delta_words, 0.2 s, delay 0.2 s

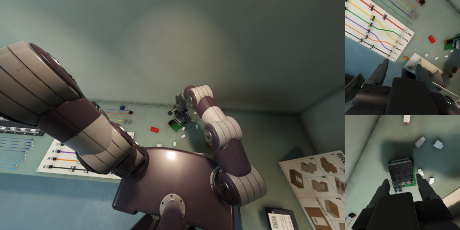R 58 833 468, 1 100 1, 70 0 -71, 74. L -353 527 262, 0 100 0, 95 0 30, 74. Base. Head 12 60. Camera 929, 0 87 50, 100 0 0

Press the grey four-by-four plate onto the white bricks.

R right 0 tipaway 0 close 41 L right 0 B500500500
